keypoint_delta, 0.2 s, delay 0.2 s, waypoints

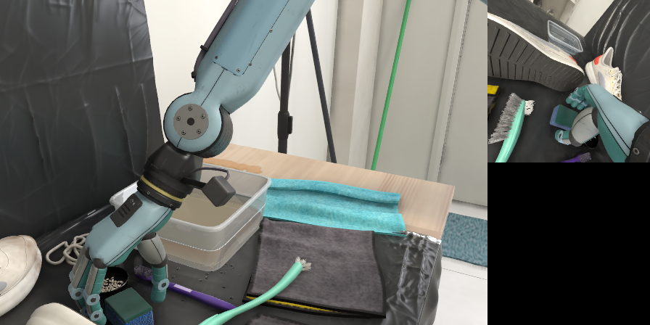R -143 394 485, 0 100 0, -86 0 -52, 59, tips 15 10 125, 21 85 126, 4 84 125, -12 85 122, -27 85 110. Camera 428, 0 39 92, 100 0 0

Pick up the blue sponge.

R500508500504500502496500499t500500500i500500500m500500500r500500500l499503499
